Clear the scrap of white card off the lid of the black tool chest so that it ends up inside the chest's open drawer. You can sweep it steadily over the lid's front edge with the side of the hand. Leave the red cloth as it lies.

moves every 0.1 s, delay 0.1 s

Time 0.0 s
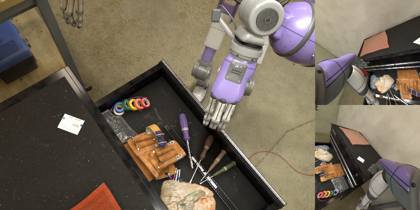C565 R453668402500600500462500408096t515488623i521606624m504606625r487607622e464660487 L536665329500600500538500592096t515512623i521394624m504394625r487393622e616644349

hold
R498504492500501499500
R496509480501504499500
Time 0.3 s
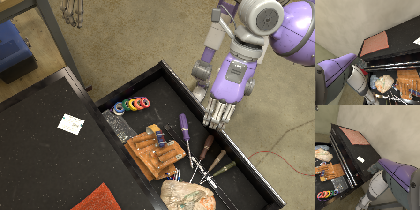C565 R453668401500600500462500408096t515488623i521606624m504606625r487607622e464660487 L536665329500600500538500592096t515512623i521394624m504394625r487393622e616644349

R494514467501506498500
R492517457501507497500
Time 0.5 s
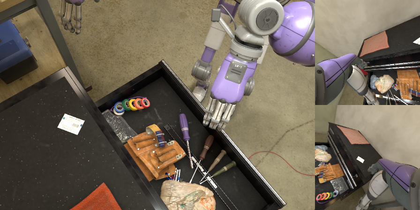C565 R452671396501600501458502409096t515488623i521606624m504606625r487607622e464656486 L536665329500600500538500592096t515512623i521394624m504394625r487393622e616644349

R490518454501508497500
R490518452500509497500
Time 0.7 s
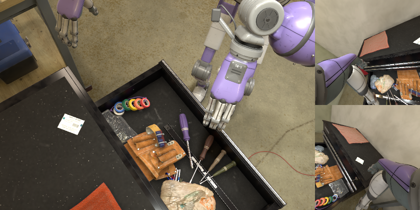C565 R451673389503600502455503411096t515488623i521606624m504606625r487607622e464645482 L536665329500600500538500592096t515512623i521394624m504394625r487393622e616644349

R490519451500509497500
R489520452500509497500
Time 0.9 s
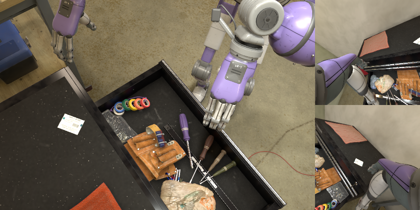C565 R449677379506600503450505414096t515488623i521606624m504606625r487607622e465635473 L536665329500600500538500592096t515512623i521394624m504394625r487393622e616644349

R490521452500509497500
R491521453500509497500
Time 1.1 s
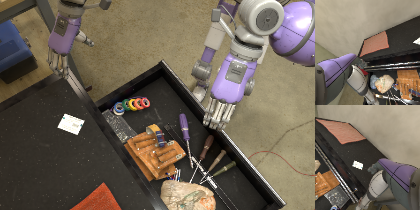C565 R446683366509600504443508418096t515488623i521606624m504606625r487607622e466629462 L536665329500600500538500592096t515512623i521394624m504394625r487393622e616644349

R491524454501509497500
R491526456500509497500
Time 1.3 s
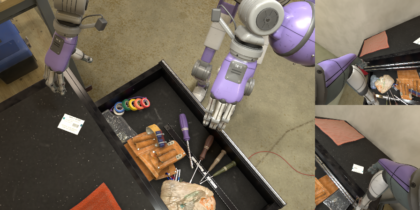C565 R445687356512599504438511422096t515488623i521606624m504606625r487607622e468627450 L536665329500600500538500592096t515512623i521394624m504394625r487393622e616644349

R492525462500508497500
R494520471500506498500
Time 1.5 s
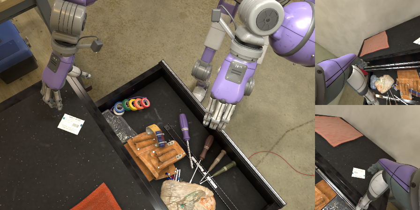C565 R443691349514599504434512426096t515488623i521606624m504606625r487607622e470629438 L536665329500600500538500592096t515512623i521394624m504394625r487393622e616644349

R496512483
R498505493
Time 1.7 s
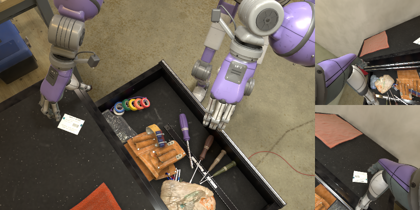C565 R442697342516599504431514429096t515488623i521606624m504606625r487607622e472632430 L536665329500600500538500592096t515512623i521394624m504394625r487393622e616644349

R499501499499501500500
hold
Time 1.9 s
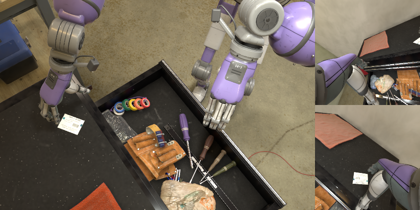C565 R442697341516599503431514429096t515488623i521606624m504606625r487607622e473633428 L536665329500600500538500592096t515512623i521394624m504394625r487393622e616644349

R500500500
R505506496
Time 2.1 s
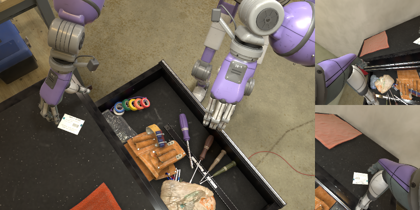C565 R442697341516599503430514430096t515488623i521606624m504606625r487607622e472633428 L536665329500600500538500592096t515512623i521394624m504394625r487393622e616644349

R512515490
R512519489
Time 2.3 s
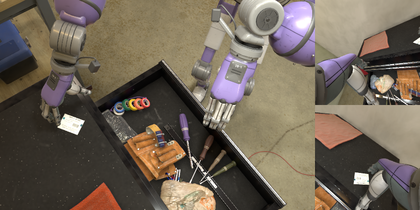C565 R442698340516599503430514430096t515488623i521606624m504606625r487607622e473633427 L536665329500600500538500592096t515512623i521394624m504394625r487393622e616644349

R506515494500500501500
R501512499
